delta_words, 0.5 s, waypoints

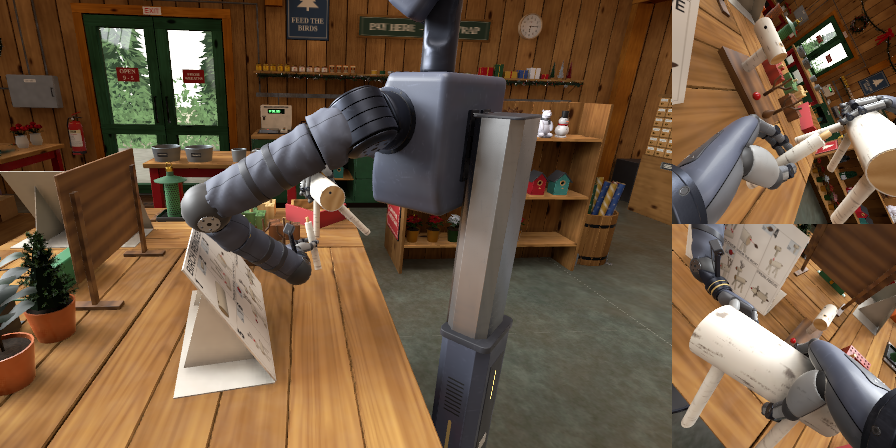R -36 333 1252, 30 95 -6, -89 25 -39, 68, tips 20 6 125, 20 95 126, 3 83 126, -12 85 121, -28 105 102. L -65 449 1108, 56 0 83, 80 -28 -53, 17, tips 15 -31 125, 23 -63 126, 7 -62 126, -10 -42 56, -22 -42 51. Base. Camera 562, 1 33 94, 100 -2 0

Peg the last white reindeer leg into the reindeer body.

R up 3 tipaway 0 close 14t499538496i501478502m501488497r500499500l501497502 L right 36 down 8 away 32 tipaway 10 cw 8 tipleft 12 close 13t501490497i499503499m500505498r500500500l500500500 B500500500
